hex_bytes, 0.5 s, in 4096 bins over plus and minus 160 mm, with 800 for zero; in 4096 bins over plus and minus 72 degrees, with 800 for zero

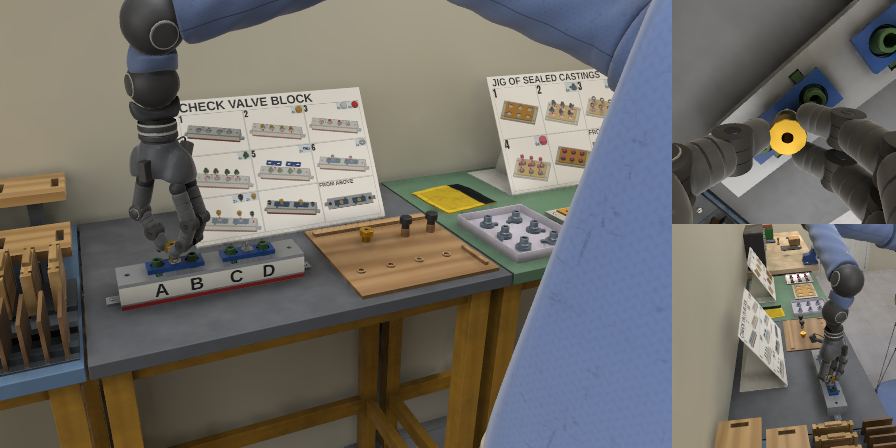R -275 426 918, 0 100 1, 93 0 -38, 15, tips 0 -20 176, 15 18 177, -15 17 177. Camera 520, 0 39 92, 100 0 0

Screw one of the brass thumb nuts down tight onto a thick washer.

81180A8038057FBE02FF180080080080080E80E80080D80B
